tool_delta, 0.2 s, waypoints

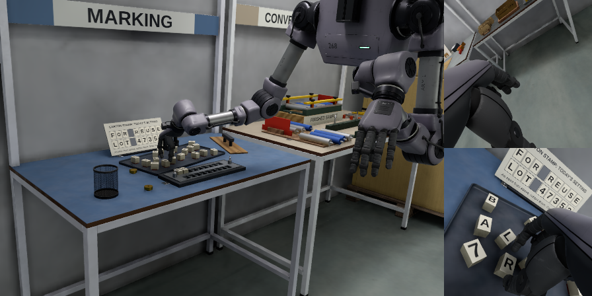R -194 456 1533, 0 100 0, -59 0 81, 21, tips 14 22 124, 23 71 125, 5 43 74, -11 40 66, -27 38 60. L 322 240 838, 0 100 0, 53 1 85, 96, tips 15 12 123, 26 -105 124, 5 -106 125, -16 -106 122, -40 -102 103. Base. Camera 501, 1 26 97, 100 -5 0

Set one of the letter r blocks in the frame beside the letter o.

R500500509500500500499t500500500i500499500m500500499r500500500l500500500 L500500500t500500500m500500500 B500500500
